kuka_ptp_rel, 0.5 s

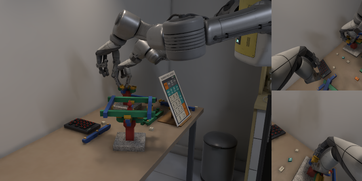R joints 38 43 -53 113 18 -94 88, 640 -227 921, 2 1 -100, 89 -45 1, 19, tips 15 31 134, 25 67 135, 7 67 135, -11 47 60. L joints 69 43 -68 108 53 -64 49, 675 29 1043, -1 0 -100, -82 57 0, 25, tips 15 -30 134, 26 -71 136, 7 -72 136, -11 -43 71. Torso joints 791. Base. Camera 540 1076 1288, 2 -96 -29, -100 -2 0

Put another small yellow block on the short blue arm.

R: PTP_REL {A1 0.30, A2 -0.65, A3 -0.62, A4 -1.36, A5 -0.09, A6 -0.03, A7 -0.42}
R: GRIP(4.4)
R: SET_middle({middle_x 0.3, middle_y -0.9, middle_z -0.8})
L: GRIP(25.4)
